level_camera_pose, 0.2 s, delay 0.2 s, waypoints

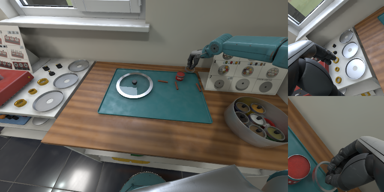R 305 397 573, 0 100 5, -15 -5 99, 6, tips 16 37 125, 24 59 125, 6 58 125. L -465 96 128, 0 100 0, 20 0 -98, 96, tips 15 12 123, 21 -106 124, 4 -106 125. Base. Head -11 50. Camera 495, 0 77 64, 100 0 0
R576599393500600505485495599006t500500500i500500500m500500500 L384524282500600500520500402096t500500500i500500500m500500500 B500500500 E500500

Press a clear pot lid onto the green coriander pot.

R563595390500600505471495596000t501510497i499496498m500495497
